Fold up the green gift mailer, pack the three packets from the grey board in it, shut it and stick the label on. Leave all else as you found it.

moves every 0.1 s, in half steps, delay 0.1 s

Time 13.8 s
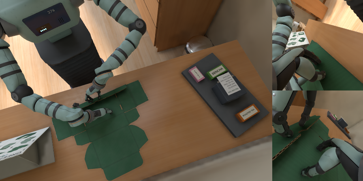C570 R444741306500600503594499534070t520498605i518580606m505582605e356692321 L434730325510595471594500534027t513478603i518441605m504435605e493679403

R496522501t496503501m500497502 L507506489503498501500
Rt495503500
Rt495503500m500497502 Lm498501501
Rt494503500
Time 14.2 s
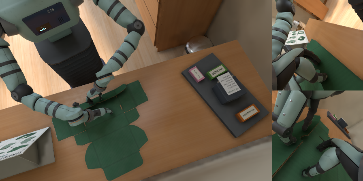C570 R444741306501600503594499534070t517498605i518581606m503581605e356692321 L435731324509596474594501534036t513484604i518436605m505436605e492680401

L502502516499496498500t499502500
Rt494503500 L497500556496490499500t499502501m498501501e526512548
Rt493504500 L491500591494488502500e534520575
Rt492504500 L489496604494488502500
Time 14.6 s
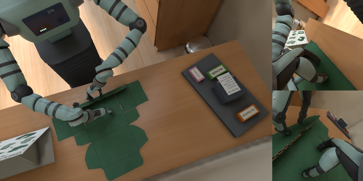C570 R444741306501600503594498534071t516498604i518581606m504581605e356693321 L434731332510595472592502539038t512486605i518436605m503436605e495681406

Rt492504500 L504498599494488502500t500499500
L533502584494490502500m501500500
L563508566498492501500
Rt494503500 L583512546500494500500
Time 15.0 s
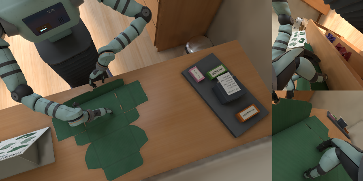C570 R444741306501600503594498534070t513498604i518581606m504581605e356693321 L438731352511594468589505546037t512486605i518436605m503437606e501683426

L593514534499494498500m500499500
L596516529499494498500
L593514528499494498500
L586514526
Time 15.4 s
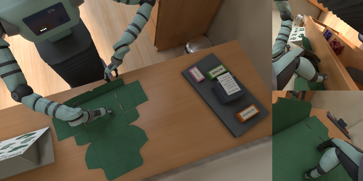C570 R444741306501600503594498534070t511498604i518581606m504580605e356693321 L458735360514594468587504550037t512485605i518436605m503436606e507673442

Rt496503500 L563510520500496500500
Rt497503501 L530502506
Rt498503501
Rm500499502
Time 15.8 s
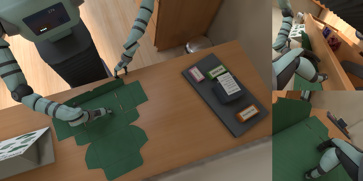C570 R444741306501600503594498534069t510498605i518581606m504580605e356693321 L470737364514594468585505552037t512485605i518436605m503436606e508667450

Rt499502500m500500501
Rt502502500i500499500m500499500 L497498499
Rt502506501i500496501m500498500
Rt503508501i500494500m500497500 L497500499
Rt502507501i500496500m500498501
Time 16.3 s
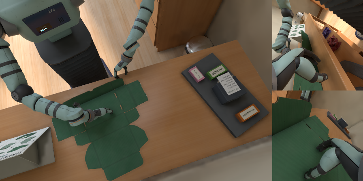C570 R444741306500600503594499534069t510498605i518580606m504580604e356692321 L469737364514594468585504552037t512485605i518436605m503436606e508667450

Rt502506501i500497500
Rt502505500i500498500m500499501
Rt502503500i500499500
Rt502502500i500501500m500500501 L504500492t500502500i500498500m500498500
R493516498 L525500463503504501500t500508500i500492500m500492500
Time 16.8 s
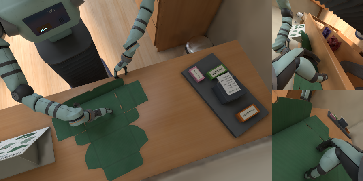C570 R444741306500600503594499535069t511498604i518579605m504580604e356692321 L469737364514594468585504552037t512485605i518436605m503436606e508667450

R493514498t502501500 L543498431505506502500t500513499i500487500m500487499
R493512498 L535492421505508507500t500515500i500485500m500487500
L513484425506510511500i500490500m500488499
L486480433506510511500m500490499
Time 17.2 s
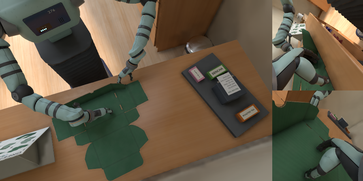C570 R444741306500600503594499535069t511499604i518580605m504581604e356692321 L476737352510595470587506548060t512496605i518424605m504425605e508670440

L464480443506508511500
L451484458507506508500m499495499
Rt502500501 L444490476508506504500m499497500
L442496492507506502500m499498500
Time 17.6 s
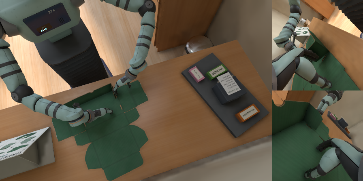C570 R444741306500600503594499535069t511499604i518580605m504581604e356692321 L470733340501597475590511542072t512502605i518419605m504416605e505673427

L444504504506506500500m500499500
L450512514504506499500m500503501
R491508499 L461514516m500504501
R473480495500500500500 L482506498503502501500
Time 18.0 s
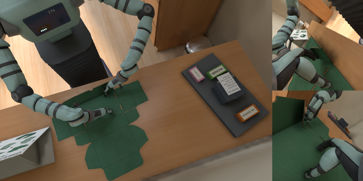C570 R444741306499600503594500535068t511500605i518580605m504581604e356692321 L458734340499598479592509539072t512502605i518420606m503415605e504674422

R452452490498500501500 L500496477504500501500i500498500
R441454490497500499500t500498500i500501500 L505490466504498501500
R433476492 L507490466504496501500
R434488494m500501500 L508488465506496498500
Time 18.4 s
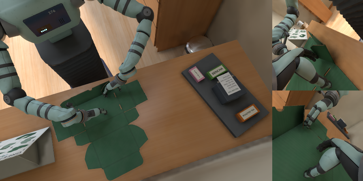C570 R436735304499600501594500535069t513499605i518580605m504580605e346691317 L457735336499598482592509539072t512502605i518419606m503418606e502674418

R437494496500500500500 L510490464506496498500
R436496494498500501500 L512490462504498501500i500501500
R436496494 L510490462504498501500
R436496494500500500500 L505492462506496500500
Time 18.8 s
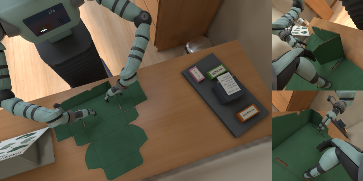C570 R422733302500600500594500535071t513497605i518581605m504581605e332692316 L460733328499599486591507541072t512502605i518419606m503418606e499674410

R436494494499500498500 L501494463506496500500
R436494494 L495494463506496500500
R436496494498500501500 L489496464506496498500
R438496493498500501500 L481498466506496498500
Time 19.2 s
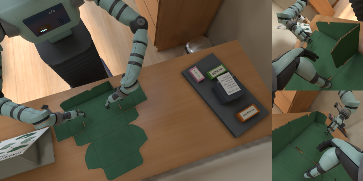C570 R408732300501600499594499535071t513497605i518581605m504581605e319691317 L461732319499600491590505544071t512502605i518420606m503418606e495673401

R438496495 L476500468504496501500
R438496499497500499500 L473502472504496501500e467496461
R437496502 L471504474504496501500
R437496502497500499500 L470504477506496500500
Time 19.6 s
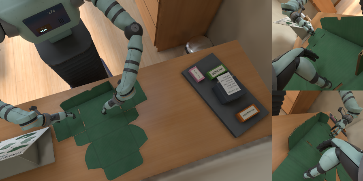C570 R394732298502600497594499534071t513497605i518581605m504581605e306689320 L456733312499600496589503546071t512502605i518420606m503418606e488673392

R438498506496500499500 L471506479
R440500518493500498500 L472510482504498499500
R445502529490500495500 L474510486504496499500
R447502534488500496500 L477510489504496501500
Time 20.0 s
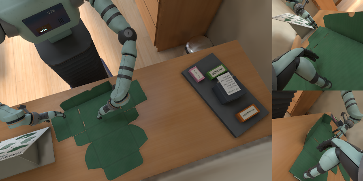C570 R380732299503600494594499534071t513497605i518581605m504581605e293686325 L449735306499600500588501548071t512502605i518420606m503418606e481673386

R450502538488500496500 L480510492
R465506545489500493500 L483508495502498499500
R482512556489500493500e464512547 L487508498
R490514561487500494500e470518547 L494514500
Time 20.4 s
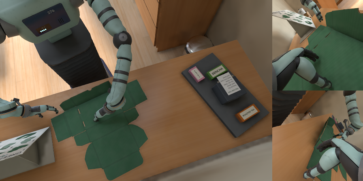C570 R370733307508598484594498534071t513497605i518581605m504581605e280684335 L445738304499600503587499550071t512502605i518420606m503418606e475675382

R498514558485500495500e478522544 L499520503500500500500
R535512543483502494500e510546526 L501516502
R571508519484502491500e544566503 L501514504
R566506476492498495500e553544476 L501514504
